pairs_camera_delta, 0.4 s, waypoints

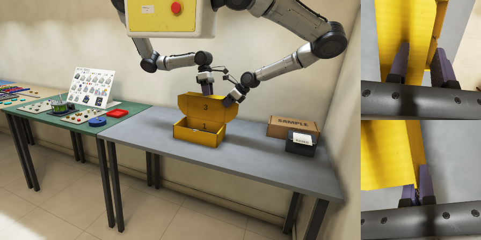R 239 -84 1084, -56 62 55, 46 -31 83, 3. L 140 -137 1051, 14 98 11, -46 16 -87, 34. Base. Camera 503, 2 -93 -37

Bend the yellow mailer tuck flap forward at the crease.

R: position x=+1 y=+0 z=+0 rotation rx=-0.6 ry=+0.6 rz=+0.5 grip=-3 | L: position x=+0 y=-9 z=-2 rotation rx=-0.4 ry=-0.2 rz=+0.3 grip=-1 | base forward=+0 left=+0 turn_left=+0.0
